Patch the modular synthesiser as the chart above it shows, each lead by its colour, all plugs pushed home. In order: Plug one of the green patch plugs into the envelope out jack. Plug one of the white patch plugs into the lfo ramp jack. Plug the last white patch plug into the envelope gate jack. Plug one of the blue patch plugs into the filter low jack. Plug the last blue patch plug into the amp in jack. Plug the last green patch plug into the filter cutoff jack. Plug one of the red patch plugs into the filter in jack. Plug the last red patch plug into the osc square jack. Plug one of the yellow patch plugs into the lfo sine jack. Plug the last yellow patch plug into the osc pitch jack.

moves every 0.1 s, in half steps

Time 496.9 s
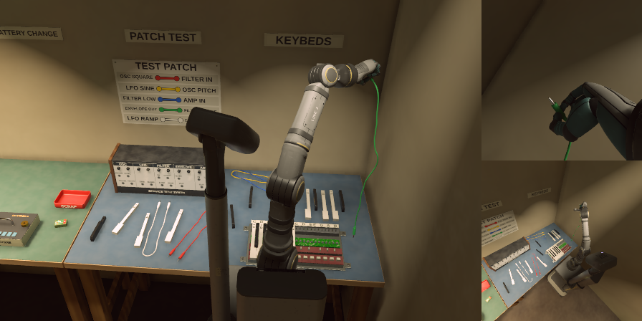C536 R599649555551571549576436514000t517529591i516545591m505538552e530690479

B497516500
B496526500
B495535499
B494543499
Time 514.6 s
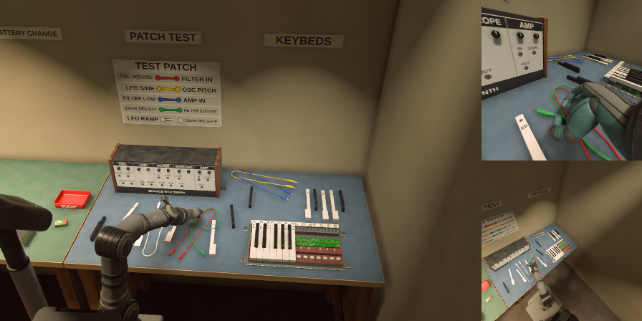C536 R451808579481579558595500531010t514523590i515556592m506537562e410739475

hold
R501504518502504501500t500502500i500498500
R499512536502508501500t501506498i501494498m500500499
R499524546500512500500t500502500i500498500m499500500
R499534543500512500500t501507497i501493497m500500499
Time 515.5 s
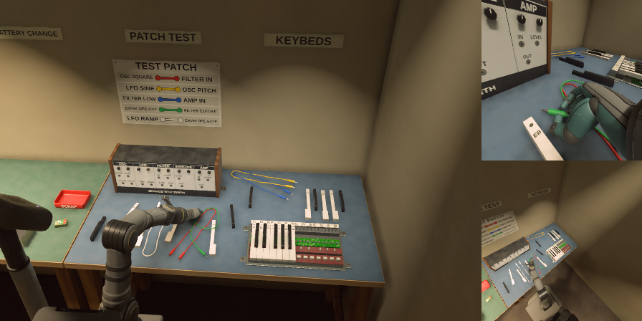C536 R451816587485579560597500524006t515526590i515552591m505537563e412742485

hold
hold
hold
hold
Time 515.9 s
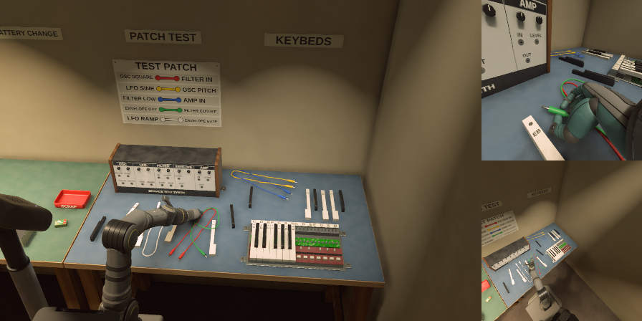C536 R451816587485579560597500524006t515526590i515553592m505537562e412742486

Rt500505500i500495500
hold
Rt500505500i500495500
Rt500498500i501495500
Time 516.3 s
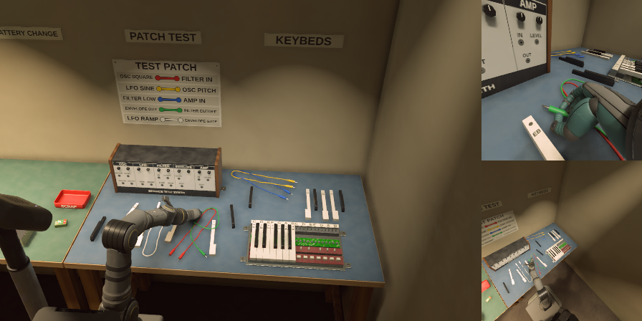C536 R451816587485579560597500524001t515529591i515549592m505537562e412742486

Rt500504498i501494497m500500499
Rt502516490i504484489m500500498
Rt504526481i506477479m500500497
Rt505528478i507476478
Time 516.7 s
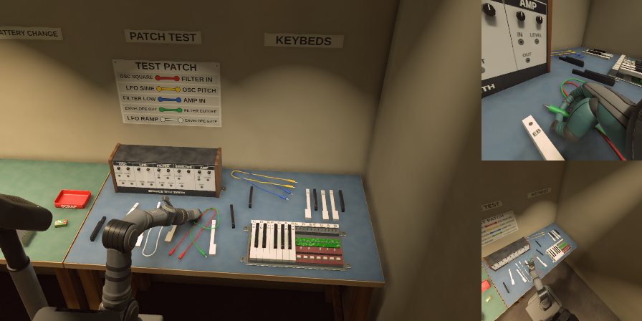C536 R451816587485579560597500524000t515530590i516546591m505537560e412742486

Ri506476478m500500497
hold
Rm500500497
Rt505527478i507475478
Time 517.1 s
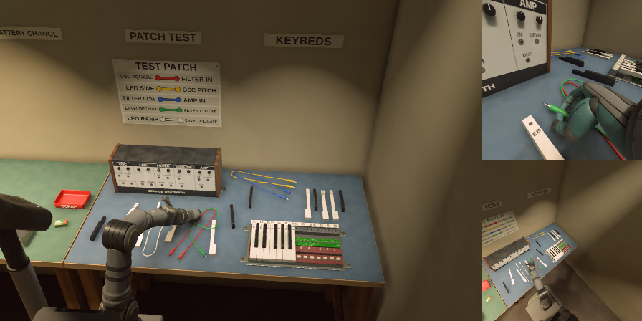C536 R451816587485579560597500524000t515531590i516546591m505538558e412742486

hold
Ri507475477m500500498
hold
R500498500
Rt505527477m500500498
hold
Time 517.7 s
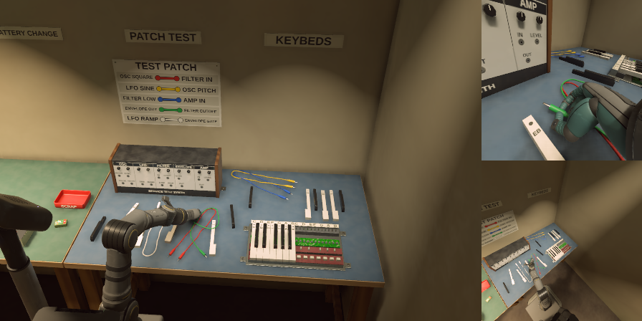C536 R450816587485579560597500524000t515531590i516546591m505538555e412742486

Rt504525481i506476481m500500498
Rt503522485i505479485m500500498
Rt503518488i504482488m500500498
Rt502515491i503486491m500500498
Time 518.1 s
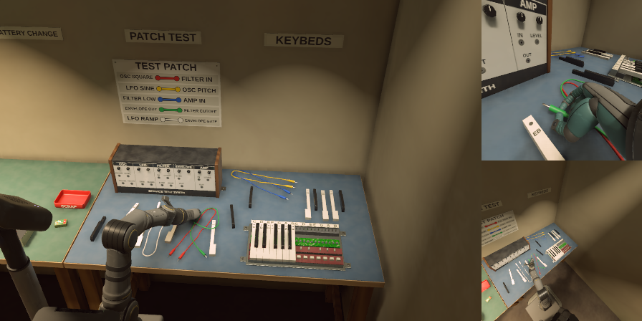C536 R450816587485579560597500524000t514531591i516546592m505538553e412742485

R502500501
hold
hold
hold
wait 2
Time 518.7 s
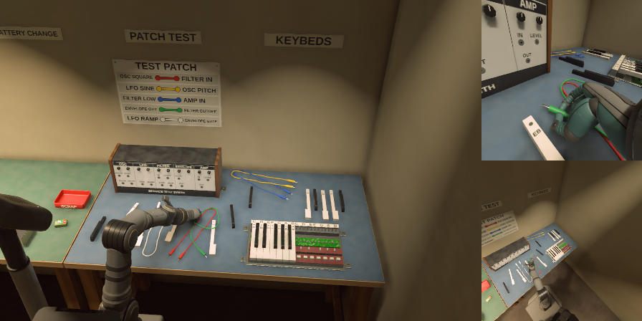C536 R451816587485579560597500524000t514530591i516546592m505538552e412742486

R500496500
R500478500
R497458495499502502500
R481434472500510510500
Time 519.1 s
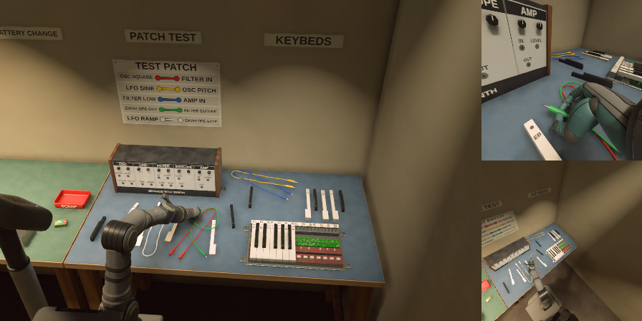C536 R450812586485579560597501523000t514530591i516546592m505538552e412741484

R466424444497520523500
R449428420493532543500
R439438407489542561500t503519488i504483488m500500501
R432430403490550556500t504521486i505481486
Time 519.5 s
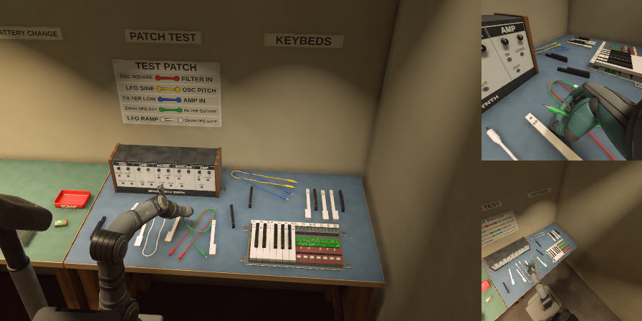C536 R443800574478576561597524505000t514530591i516546592m505538552e408738471

R433416415491554539500t504523483i505479483
R455414473493542518500t505525480i506477480
R480430543t505527478i506476478
R506468610497510500500t506528476i507475476
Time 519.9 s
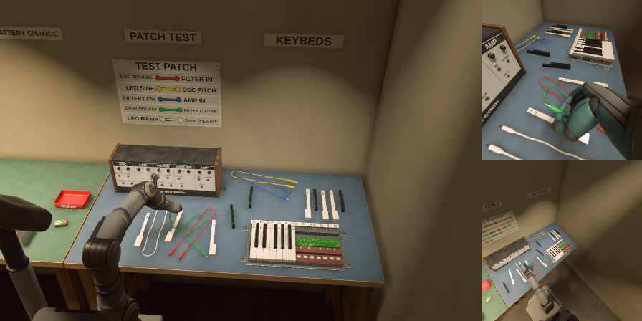C536 R435788568482576563592535484000t515531590i516546592m505538553e405738465

R517504645498502499500
R513538655498498499500
R508560648
R505572627
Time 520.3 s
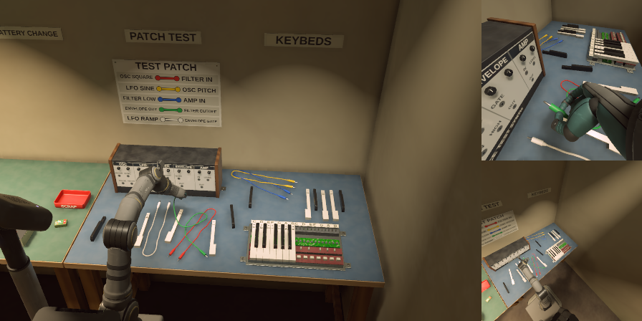C536 R437793595482577561592535483000t515531590i516546592m505538553e411743488

R502574602
R503564572
R503550547
R503532525
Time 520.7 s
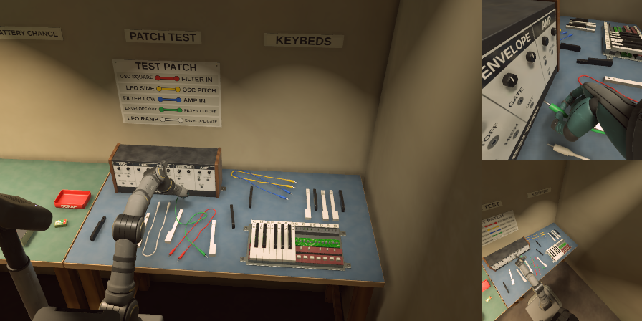C536 R437803607483577561592534483000t515531590i516546592m505538553e414751502

Rt504525481i506476480
Rt503521485i505479484m500501498
Rt502518488i504482487
Rt501514491i503486490
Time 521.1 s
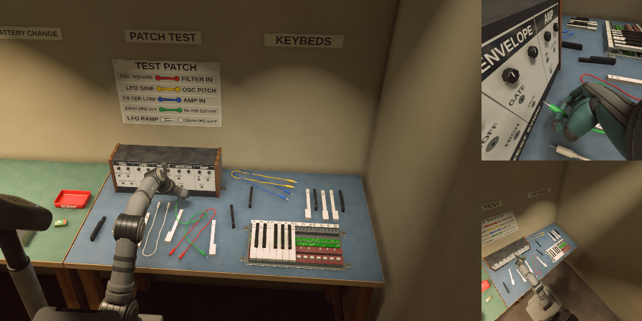C536 R437805607483577562592534483000t515531591i516546592m505539551e414752503

Rm500500501
hold
hold
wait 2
R501498498
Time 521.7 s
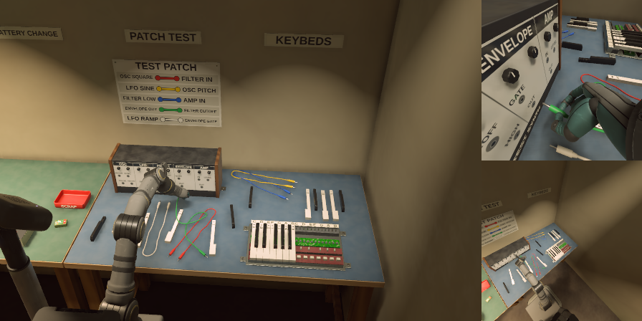C536 R437804607483577562592534483000t515530590i516546592m505539552e414752503

hold
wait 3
R500498500
R502500501499498502500
R499504507496496502500
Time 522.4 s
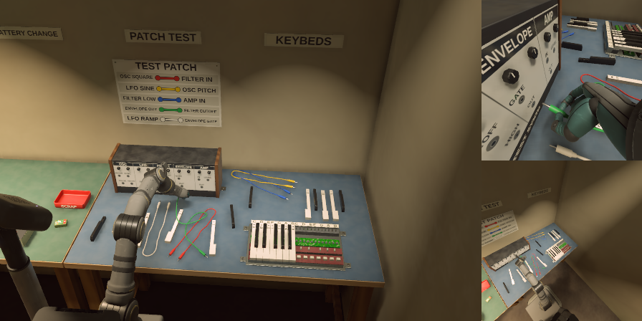C536 R437804607482577562592534484000t514530590i516546592m505539552e414751503

R497508513492492504500
R498508519492492504500
R500506523492492504500
R503502518
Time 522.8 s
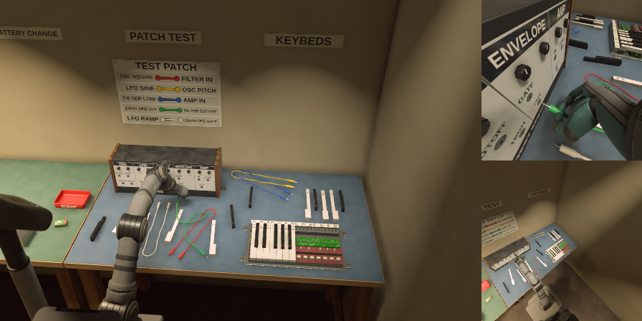C536 R437806610478579557592535486000t514530590i516546592m505539552e415754506

R501500514
R502498507
R501498506
hold
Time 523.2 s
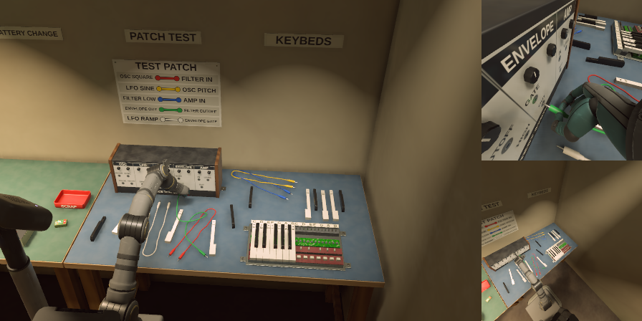C536 R437806612478579556592536487000t514530590i516546592m505539552e415756508

hold
hold
hold
hold
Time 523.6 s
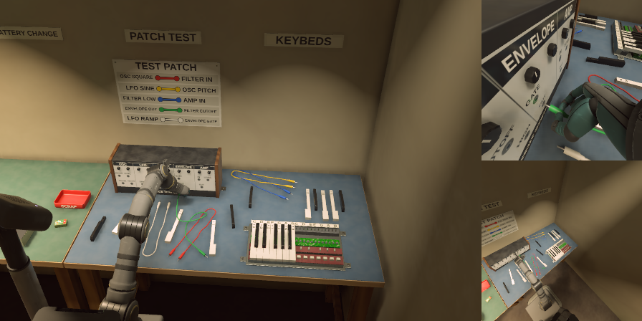C536 R437806612478579557592536487000t514530590i516546592m505539552e415757509

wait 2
R502496501
R502492501
R503490503
R505490504
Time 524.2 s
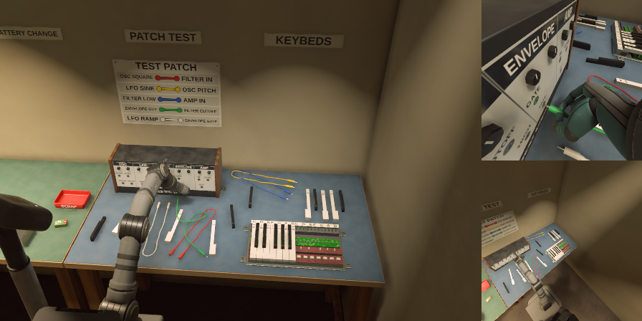C536 R437805612478579556592536487000t514530590i516546592m505539552e415757509

R503492505t503518489i503483488m500499501
R503494505t504521486i504481485
R501496508t505523484i505479483
R500496510t506525481i506477480
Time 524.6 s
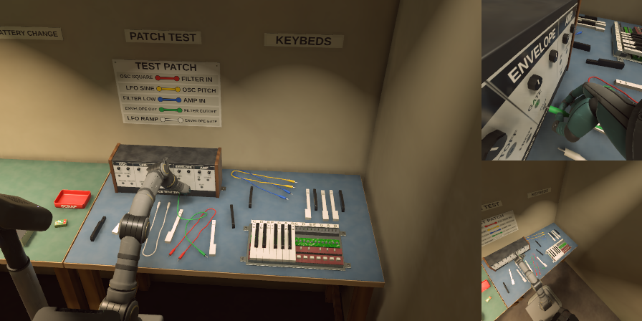C536 R438804612478580556592536486000t513530590i516546592m505538553e416757509

R499498514t507527478i507475477
R499498514t507528476i507475475
R499496517
R498496519
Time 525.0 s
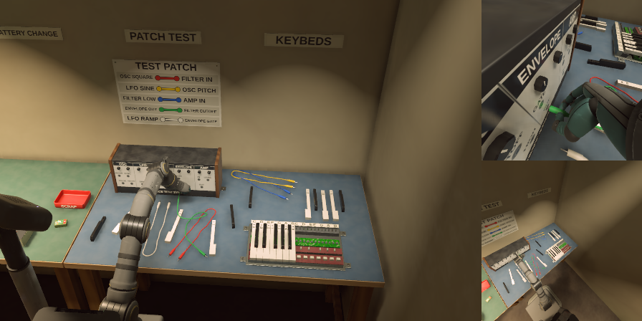C536 R437804614478580556592536486000t513531590i515547592m505538553e416759511

R499498520
R498498519
R499498514
hold
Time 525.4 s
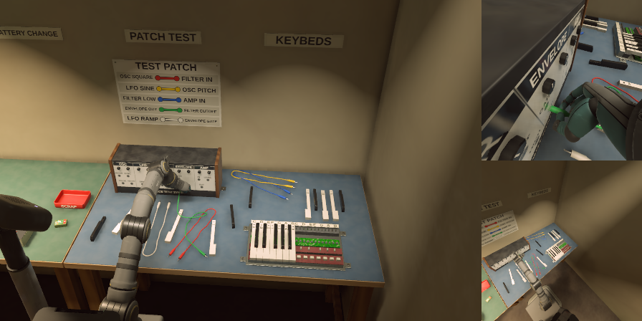C536 R437804615478580556592536486000t513532590i515547592m505538553e415761513

hold
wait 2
R497498503502498501500t504515491i504484490
R498498496t501500500i500499500
Rt500499500i500501500
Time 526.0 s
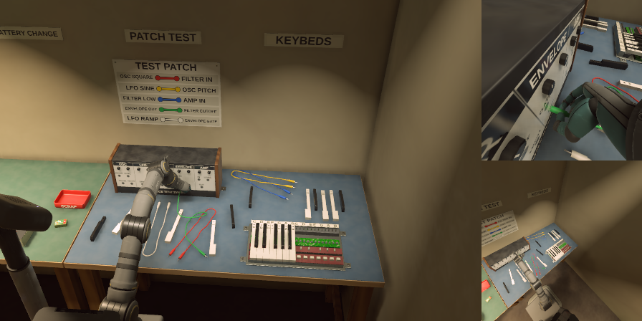C536 R437804615477579557592536486000t512532590i515548592m505538553e416760512

R497498495t500498500i500501500
R501484486t500498499i500501499
R504468470t500497499i500502499
R489452447501496493500t500493500i499507499m500499503
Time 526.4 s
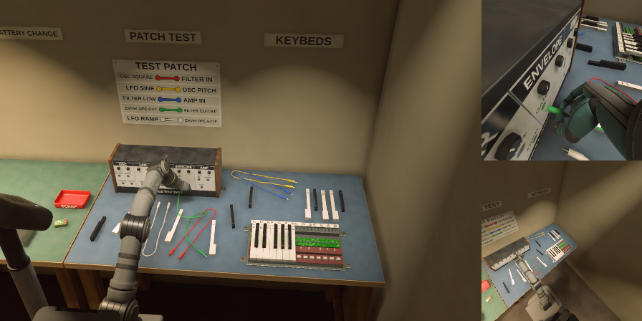C536 R437802613477579557592536487003t513529590i515551592m505538553e416758510

R465444428503492484500t501494501i499507499m500499506
R426456420504484473500i499504500m500499506
R398474423506478464500m500500505
R385504435508476458500t501499500i500499500m500500504
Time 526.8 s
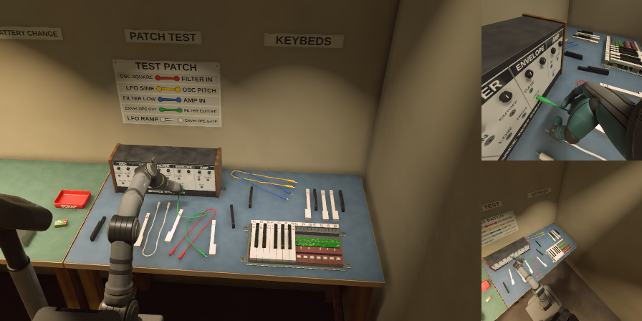C536 R428794601483580557597525494011t513523591i514557592m505536559e410746496

R392530449510476459500t501500500
R421556467509478466500
R454568481507482475500
R481566492505490484500
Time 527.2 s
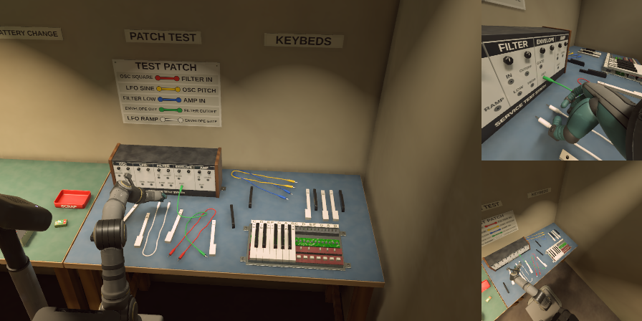C536 R414801594492579560600504508010t514523591i514556592m505536562e404742488

R493552497
R498530499
R500514500
hold
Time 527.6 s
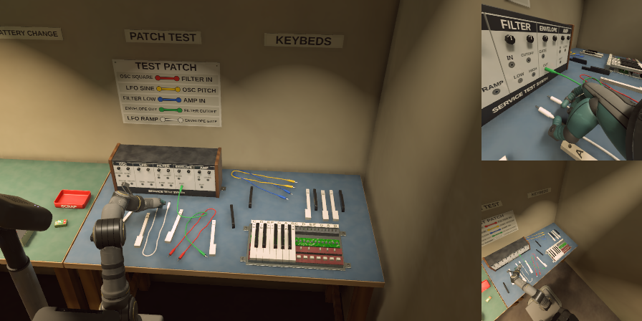C536 R413808594494579562600500510010t514523591i514556592m505536562e403743489

hold
hold
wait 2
R506504518
R509510533
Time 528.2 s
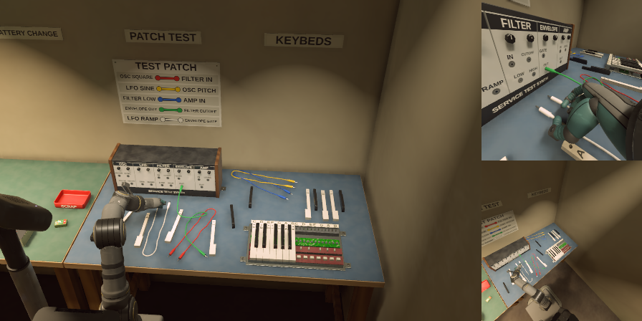C536 R413808595494579561600500510010t514523591i514556592m505536562e403743490

R510524544
R508534540
R506540528
R503540515
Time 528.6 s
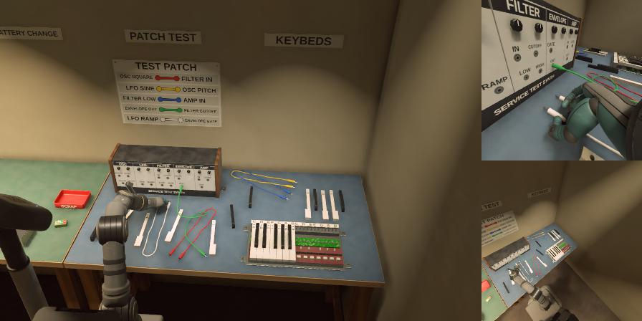C536 R415814601494579561600500509010t514523591i514556592m505536562e403747496

R502528507
hold
hold
hold
Rt500504500i500495500
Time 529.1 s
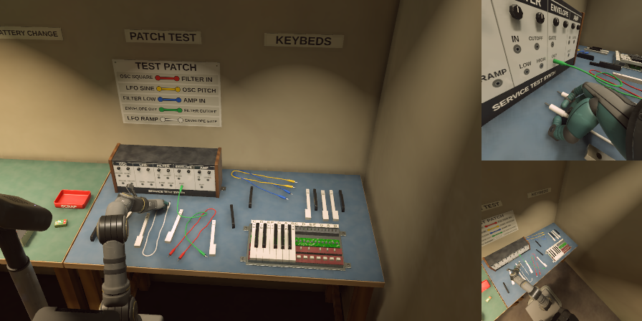C536 R415816602494579561600500510010t514523591i514556592m505536562e403748498

hold
R500502500t500504500i501495500
R500502500i501495500
Rt500502500i501495500
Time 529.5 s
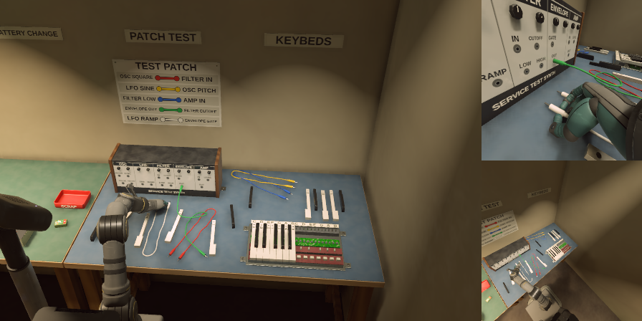C536 R415816602494579561600500510004t515527591i515551592m505536562e403748498

Rt500502500i501495500
Rt499502500i500495500
Rt500499500i500499500
Rt501511494i502490493m500500499
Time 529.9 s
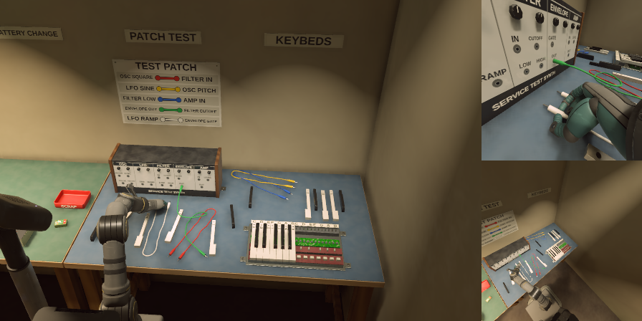C536 R415816602494579561600500510002t515527591i516547592m505536562e403748498

Rt503521486i505481484m500500497
Rt504527479i506477477
Rt503523484i505479482m500500497
Rt503521487i505480485m500500497
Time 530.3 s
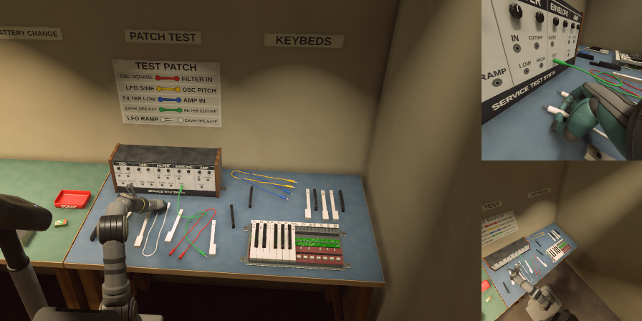C536 R415816602494579561600500510000t515530590i516546591m506536558e403748498

Rt502517490i504483488
Rm500500497
Rt503520487i505480484
Rt504522484i506478481m500500498
Rt504524482i506477479m500500498
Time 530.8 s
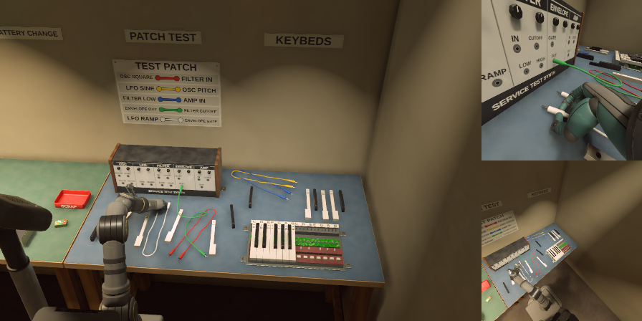C536 R415816602494579561600500510000t515530590i516546592m506536555e403748498

Rt505526479i507475476
R502498501m500501498
hold
Rm500501499
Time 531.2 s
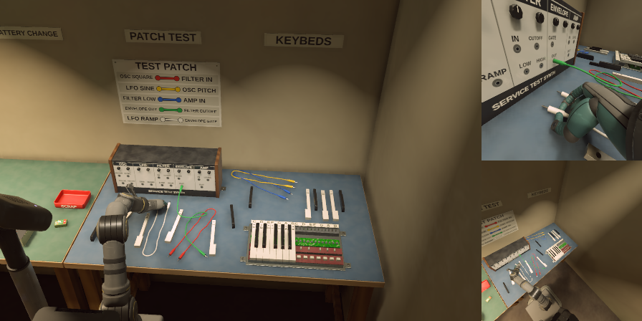C536 R415816602494579561600500510000t515530590i515546592m506537553e403748498

Rt504523483i506477479
Rt503520486i505479483m500501498
Rt502516490i504482487
Rt502512493i503486490
